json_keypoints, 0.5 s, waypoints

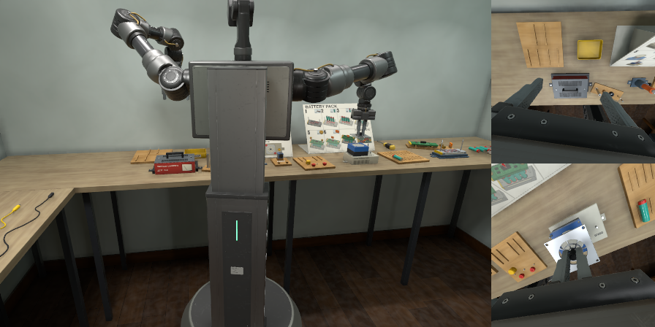R 520 -580 962, 0 0 -100, 1 -100 0, 13. L 456 378 1138, 0 0 -100, 0 -100 0, 110. Base. Camera -1122 -106 1356, 94 8 -34, 8 -100 0
{"right": {"points": [520.0, -580.5, 1081.6, 519.8, -563.8, 961.7, 520.3, -596.7, 961.6]}, "left": {"points": [455.6, 378.0, 1258.3, 455.5, 313.0, 1138.3, 455.6, 443.0, 1138.3]}, "base": [0.0, 0.0, 0.000]}

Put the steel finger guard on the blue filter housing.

{"right": {"points": [520.6, -579.2, 1069.0, 521.3, -568.4, 949.1, 521.8, -588.4, 948.9]}, "left": {"points": [455.5, 378.1, 1258.4, 455.5, 313.1, 1138.4, 455.6, 443.1, 1138.4]}}
